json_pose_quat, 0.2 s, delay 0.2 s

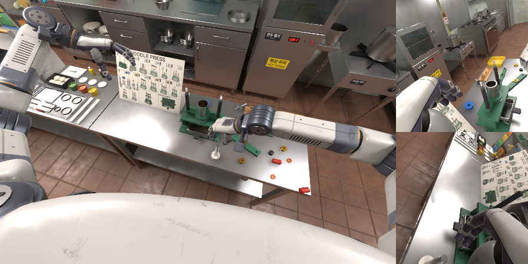R 435 -30 947, 0 -1 -100, 39 92 -1, 32, tips 15 23 124, 23 71 125, 6 71 125, -10 40 66, -22 39 60. L 566 375 1144, -14 -42 -90, -59 76 -26, 90, tips 15 6 124, 20 -99 125, 4 -99 125, -12 -99 121, -28 -99 105. Base. Head 9 58. Camera 118 11 1501, 52 8 -85, 16 -99 0
{"right": {"position": [0.435, -0.030, 0.947], "rotation": [0.001, -0.201, -0.980, 0.004], "gripper": 0.032, "thumb": [0.015, 0.023, 0.124], "index": [0.023, 0.071, 0.125], "middle": [0.006, 0.071, 0.125], "ring": [-0.010, 0.040, 0.066], "little": [-0.022, 0.039, 0.060]}, "left": {"position": [0.566, 0.375, 1.144], "rotation": [0.136, 0.293, -0.928, 0.184], "gripper": 0.090, "thumb": [0.015, 0.006, 0.124], "index": [0.020, -0.099, 0.125], "middle": [0.004, -0.099, 0.125], "ring": [-0.012, -0.099, 0.121], "little": [-0.028, -0.099, 0.105]}, "base": [0.000, 0.000, 0.000], "head": [0.157, 1.012]}

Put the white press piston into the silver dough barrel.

{"right": {"position": [0.436, -0.030, 0.908], "rotation": [-0.001, -0.196, -0.981, -0.001], "index": [0.023, 0.070, 0.125], "ring": [-0.010, 0.041, 0.065], "little": [-0.021, 0.039, 0.060]}, "left": {"position": [0.567, 0.375, 1.143], "index": [0.021, -0.100, 0.125]}, "head": [0.155, 1.011]}
